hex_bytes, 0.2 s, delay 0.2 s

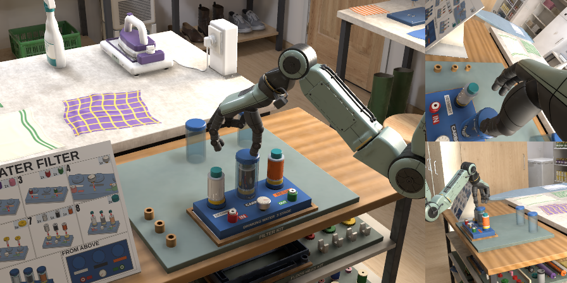R 59 731 1270, -3 100 1, -95 -3 31, 67, tips 21 11 149, 31 97 150, 8 97 150, -13 48 80. Base. Camera 927, 0 49 87, 100 0 0

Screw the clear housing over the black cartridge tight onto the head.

7F37DF8BA8107F57FE71D8008008008007E48008007EF800800800800800800800
